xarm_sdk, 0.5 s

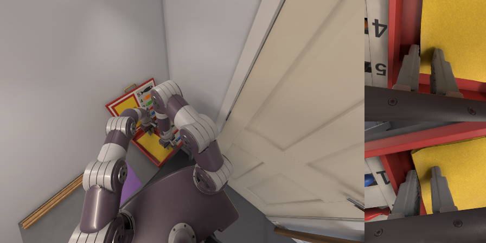R 373 -123 26, 1 0 -100, -36 93 -1, 19. L 536 -52 25, 0 0 -100, -37 93 0, 19. Base. Camera 9 -36 796, 53 -28 -80, -47 -88 0
right.set_servo_cartesian([372.6, -122.7, 26.2, -179.7, 0.3, -158.8])
right.set_gripper_position(175)
left.set_servo_cartesian([535.8, -52.2, 24.5, 179.9, -0.1, -158.5])
left.set_gripper_position(174)
base.move(0.0, 0.0, 0.0)

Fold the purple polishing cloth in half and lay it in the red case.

right.set_servo_cartesian([370.5, -117.5, 58.6, -180.1, -0.1, -158.3])
left.set_servo_cartesian([532.7, -44.7, 57.1, 179.5, -0.4, -158.2])
